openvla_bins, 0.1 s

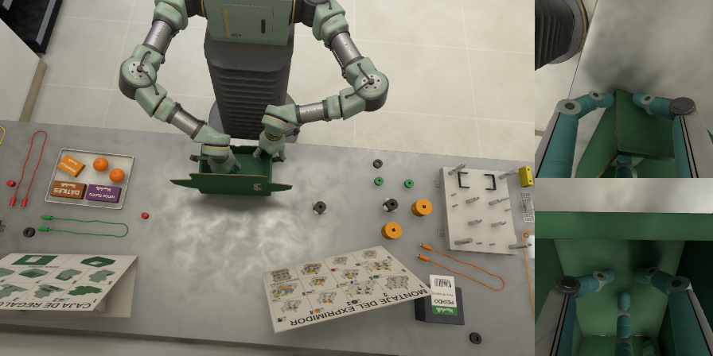R -154 -28 1192, -2 30 95, 52 -81 27, 31, tips 0 -23 147, 20 12 147, -20 12 147. L 6 -81 1205, -9 42 90, 80 57 -18, 30, tips 0 22 145, 17 -13 144, -23 -13 145. Base. Camera 1149, 2 -30 -95

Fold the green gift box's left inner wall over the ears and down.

128 128 128 128 128 128 58 128 128 128 128 128 128 128 128 128 129 129 128 124 137 139 59 128 130 129 129 126 129 127 127 129 128 128 128
